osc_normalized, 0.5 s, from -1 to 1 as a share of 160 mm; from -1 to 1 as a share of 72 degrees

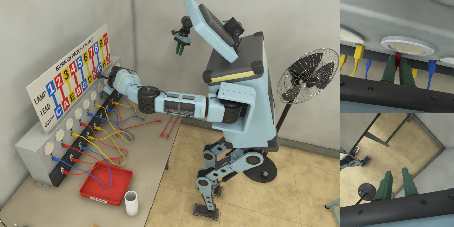R 441 -441 214, 14 21 -97, 84 -54 0, 22. L 732 99 146, 52 1 -85, 2 -100 0, 11. Base. Camera 106 1056 1016, 18 -72 -67, -96 -28 5

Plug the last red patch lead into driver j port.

[-0.049, 0.488, -0.110, 0.017, -0.012, 0.040, 0.61, -0.144, 0.001, 0.101, -0.006, 0.003, -0.001, 0.61, 0.000, 0.000, 0.000]
